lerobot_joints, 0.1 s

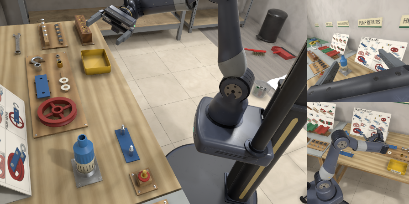R joints 17 31 82 86 90 53, 561 79 1122, 27 96 -7, 94 -24 25, 110. Torso joints 412. Base. Camera 292 831 1543, 7 -74 -67, -98 -19 10
{"j1.pos": 17.1, "j2.pos": 31.0, "j3.pos": 81.6, "j4.pos": 85.8, "j5.pos": 89.7, "j6.pos": 52.6, "grip.pos": 100, "t1.pos": 412.1, "forward.pos": 0.0, "left.pos": 0.0, "turn_left.pos": 0.0}

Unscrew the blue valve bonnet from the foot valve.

{"j1.pos": 16.4, "j2.pos": 30.0, "j3.pos": 82.4, "j4.pos": 84.9, "j5.pos": 88.1, "j6.pos": 53.0, "grip.pos": 100, "t1.pos": 412.1, "forward.pos": 0.0, "left.pos": 0.1, "turn_left.pos": 0.0}
